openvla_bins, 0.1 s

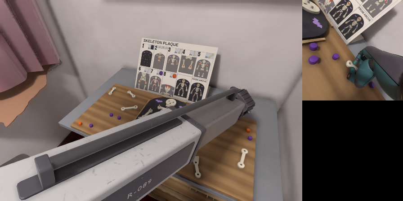R 324 80 806, 6 75 65, 7 -66 75, 0, tips 18 37 103, 19 60 103, 7 34 81, -8 30 73, -17 30 64. Base. Camera 1382, -6 -75 -66

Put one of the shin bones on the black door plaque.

128 125 125 128 128 128 1 128 129 128 128 127 128 128 127 127 128 128 126 128 128 127 128 128 128
